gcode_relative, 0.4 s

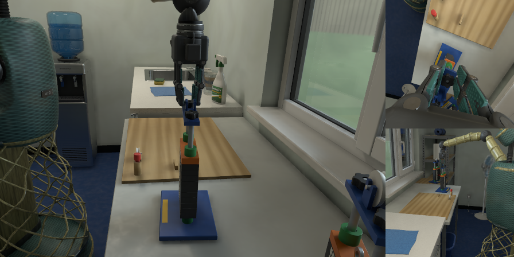R 878 -286 314, 1 -1 -100, 89 46 1, 27. Base. Camera 1065 -971 494, -23 91 -35, 97 26 4

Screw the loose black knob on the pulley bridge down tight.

G91 G1 X15.3 Y-0.8 Z0.0 A0.3 B0.4 C-49.1 S37.5
